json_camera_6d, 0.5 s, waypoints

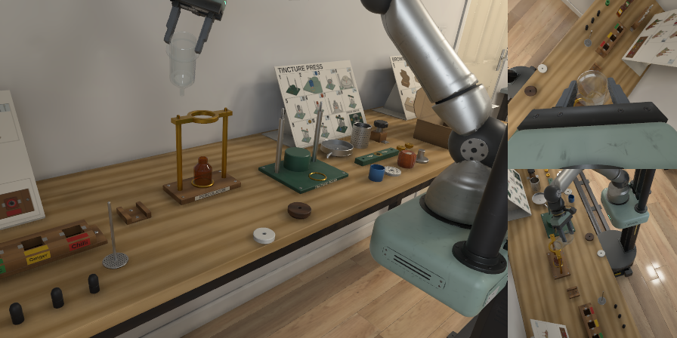R -148 -267 820, -32 95 1, -95 -32 1, 57. Camera 1353, 6 -91 -42
{"arm": {"position": [-0.148, -0.267, 0.820], "rotation": [-0.014, 0.004, -1.000, -0.948, -0.317, 0.012], "gripper": 0.057}}

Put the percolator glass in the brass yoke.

{"arm": {"position": [-0.120, -0.293, 0.886], "rotation": [-0.184, -0.400, -0.898, -0.897, -0.305, 0.320], "gripper": 0.047}}
